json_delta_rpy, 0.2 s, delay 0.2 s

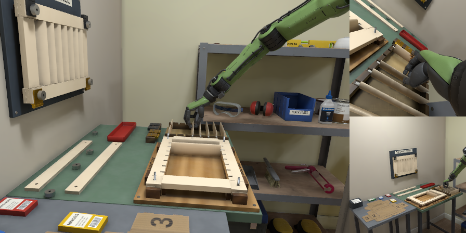R 110 -733 45, 3 -4 -100, 57 -82 4, 8, tips 15 36 124, 24 58 125, 6 58 125, -10 40 66. Base. Camera 1094 -77 364, -77 -60 -23, -62 78 4

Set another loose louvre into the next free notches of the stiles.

{"arm": {"grip": 0.00, "thumb": {"thumb_x": 0.0, "thumb_y": 4.2, "thumb_z": -0.1}, "index": {"index_x": -0.3, "index_y": -5.1, "index_z": 0.2}, "middle": {"middle_x": 0.0, "middle_y": -5.2, "middle_z": -0.1}}}
